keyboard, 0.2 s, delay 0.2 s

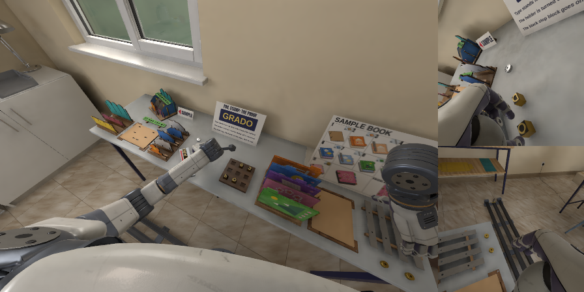R 467 420 97, 31 92 25, 34 14 -93, 96, tips 15 -12 123, 21 106 124, 4 106 125, -13 107 122, -28 104 102. L -85 620 432, -20 98 -6, 31 1 -95, 16, tips 15 -25 124, 15 -69 125, 6 -44 74, -10 -40 64, -21 -39 58. Base. Head 10 50. Camera 1427, 0 77 64, 100 0 0

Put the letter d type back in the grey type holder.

L> a1 r3 w10 i3 l7 x3 index 0 1 0
